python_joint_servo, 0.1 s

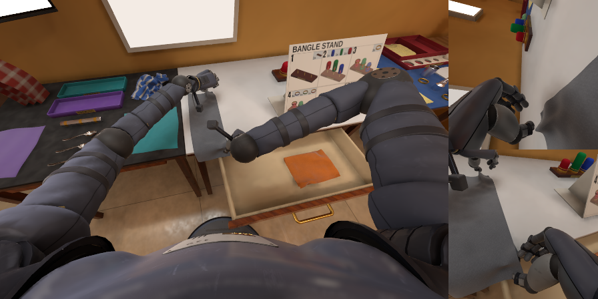R joints 89 25 -115 128 37 -85 153, 440 -37 806, 14 36 -92, 85 -52 -7, 25, tips 15 27 124, 21 67 125, 4 67 125, -12 67 121, -28 69 109. L joints 62 14 -61 54 60 -25 -49, 786 32 831, 68 2 -73, -32 91 -27, 25, tips 15 -27 124, 21 -67 125, 4 -67 125, -13 -68 121, -28 -69 109. Torso joints 606. Base. Head -3 58. Camera 119 -4 1303, 53 -3 -85, -5 -100 0
right.servo_j([1.562, 0.444, -2.004, 2.233, 0.643, -1.491, 2.667])
right.gripper.move(0.025)
right.move_thumb(0.015, 0.027, 0.124)
right.move_index(0.021, 0.067, 0.125)
right.move_middle(0.004, 0.067, 0.125)
right.move_ring(-0.012, 0.067, 0.121)
right.move_little(-0.028, 0.069, 0.109)
left.servo_j([1.081, 0.239, -1.058, 0.949, 1.049, -0.438, -0.851])
left.gripper.move(0.025)
left.move_thumb(0.015, -0.027, 0.124)
left.move_index(0.021, -0.067, 0.125)
left.move_middle(0.004, -0.067, 0.125)
left.move_ring(-0.013, -0.068, 0.121)
left.move_little(-0.028, -0.069, 0.109)
torso.move(0.606)
base.move(0.000, 0.000, 0.000)
head.move(-0.054, 1.012)

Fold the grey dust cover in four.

right.servo_j([1.584, 0.478, -2.024, 2.258, 0.642, -1.478, 2.674])
right.move_thumb(0.015, 0.026, 0.124)
left.servo_j([1.095, 0.253, -1.054, 0.978, 1.055, -0.464, -0.844])
left.move_little(-0.028, -0.068, 0.109)
torso.move(0.604)
